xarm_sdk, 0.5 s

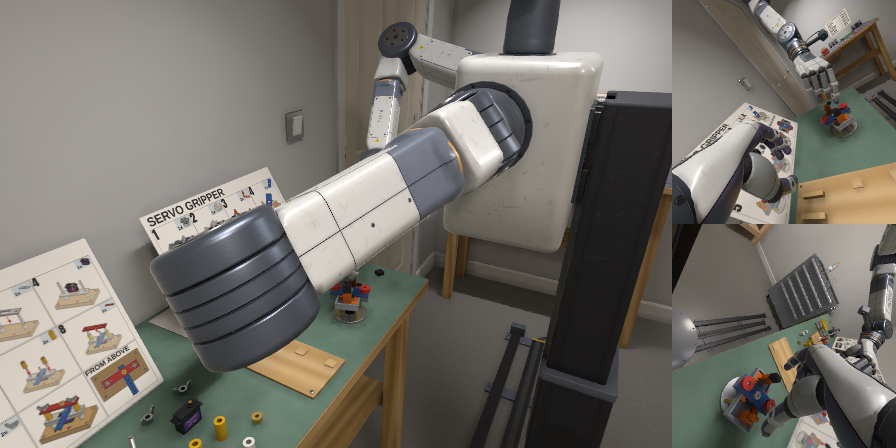R 341 12 132, 27 15 -95, -43 90 2, 55, tips 15 -2 125, 15 92 126, 6 44 74, -10 41 66, -22 39 59. L 422 226 162, 13 -38 -91, -27 87 -40, 30, tips 15 -24 125, 23 -69 126, 7 -69 125, -10 -41 66, -21 -39 60. Base. Camera -71 757 596, 48 -78 -39, -86 -52 -1
right.set_servo_cartesian([341.2, 11.5, 131.8, 179.1, 17.8, -154.8])
right.set_gripper_position(489)
right.move_thumb(15.1, -2.5, 124.6)
right.move_index(15.3, 91.6, 125.6)
right.move_middle(6.0, 43.8, 74.1)
right.move_ring(-9.7, 40.6, 65.6)
right.move_little(-21.6, 39.3, 59.2)
left.set_servo_cartesian([421.6, 225.9, 162.3, -156.2, 0.3, -162.4])
left.set_gripper_position(264)
left.move_thumb(14.8, -24.4, 124.5)
left.move_index(23.4, -69.5, 125.7)
left.move_middle(6.5, -69.0, 125.3)
left.move_ring(-9.9, -40.5, 65.6)
left.move_little(-21.3, -38.8, 59.5)
base.move(0.0, 0.0, 0.0)

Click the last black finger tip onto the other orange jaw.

right.set_servo_cartesian([355.1, -84.0, 127.0, 179.6, 26.6, -141.0])
right.set_gripper_position(271)
right.move_thumb(15.4, 13.4, 124.9)
right.move_index(15.3, 73.1, 125.6)
right.move_middle(6.4, 43.5, 74.6)
right.move_ring(-9.8, 40.6, 65.4)
right.move_little(-21.4, 39.2, 59.0)
left.set_servo_cartesian([421.5, 225.5, 162.3, -156.3, 0.3, -162.4])
left.set_gripper_position(263)
left.move_thumb(15.4, -23.7, 124.5)
left.move_ring(-9.9, -40.4, 65.6)
left.move_little(-21.0, -39.0, 58.7)
base.move(-0.1, -0.1, 0.0)
